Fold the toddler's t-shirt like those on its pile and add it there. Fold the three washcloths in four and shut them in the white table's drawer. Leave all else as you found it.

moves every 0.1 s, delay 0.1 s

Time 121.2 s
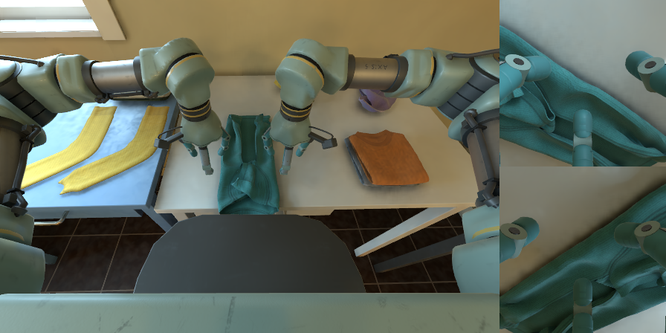C555 R526601330500600500410500457061t500455647i531518647m470518647e596542318 L477601329500600500408500540059t500545647i531482647m472484647e409545314 E500554

R498494522500481500500t500512500i495497500m504497500 L505493522501519500500t500488500i495503500m503502500
R497494524500481500500t500509500i499499500m501500500 L505494523501519500500t500499499i498501499
R497494525500481500500t500503499i493496498m507496498 L505495525501519500500t500497499i492505498m507504498
R497495526501481500500t500503500i499499500m502499500 L505495526500519500500t500495500i499501500m501500500
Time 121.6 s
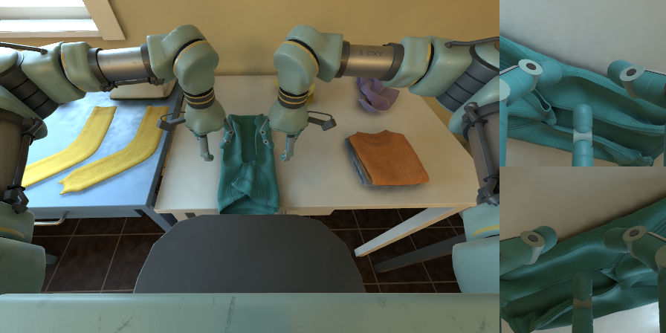C555 R526599338500600500422500438042t500469647i524514647m475514647e593539318 L479599337500600500420500559041t500531646i524486647m477487647e412541315 E500554

R497495526501481500500t500503499i497498499m502499499 L505496526500519500500t500495500i497502499m503502499
R497496526501481500500t500506498i495497498m504497498 L505495526500519500500t500499501i502499501m497499501
R497496525500481500500t500501500i500501500m501500500 L506496525501519500500t500500501i500499500m499500500
R497497524500481500500t500502500i497498499m504498499 L505497525501519500500t500497499i496502499m504502499
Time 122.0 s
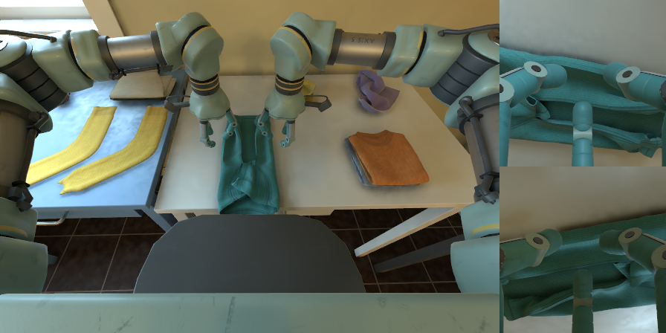C555 R522601348500600500437500422034t500473646i520511646m479512645e586539319 L478601347500600499436501577034t500528646i521488646m480488646e413542319 E500554

R497497524501481500500t500500502i504502502m497502502 L505497523501519500500t500498500i499500500m501500500
R497498522501481500500t500500501i503502501 L504497522500519500500t500498500i502499501m498499501
R497498520501481500500 L505498520501519500500
R498498519500481500500 L505499519500519500500
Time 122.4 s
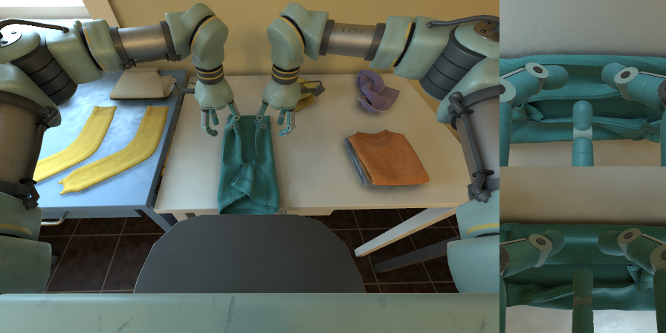C555 R521601356500600500456500410034t500474647i521512646m479512646e581538320 L479601356500600500455500589032t500526646i520488646m480489646e419539320 E500554

R498499517500481500500 L504500517501519500500m499499500
R497500516500481500500 L504500517500519500500
R497501515501481500500 L504501516501519500500
R497502515501481500500 L504501516500519500500
